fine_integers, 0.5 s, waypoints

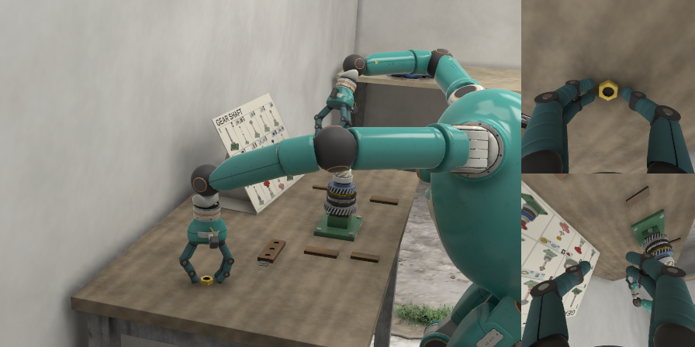R 481 -228 206, 19 57 -80, -88 45 11, 50, tips 0 -34 145, 12 33 146, -12 34 147. L 602 437 18, -1 -1 -100, 85 52 -1, 38, tips 0 28 145, 12 -27 146, -12 -27 146. Camera 60 1807 766, 28 -91 -32, -95 -31 3
48066,-22769,20571,-13144,22485,5687,5018,0,-3394,14492,1151,3282,14650,-1151,3384,14665,60216,43734,1804,-15396,-27378,157,3815,0,2794,14529,1151,-2748,14616,-1151,-2715,14632

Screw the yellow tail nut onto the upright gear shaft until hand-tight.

48056,-22707,20550,-13142,22482,5687,5124,0,-3416,14494,1152,3312,14654,-1152,3404,14694,60231,43724,1604,-15377,-27325,116,2455,0,2327,14508,1151,-2371,14614,-1152,-2322,14628
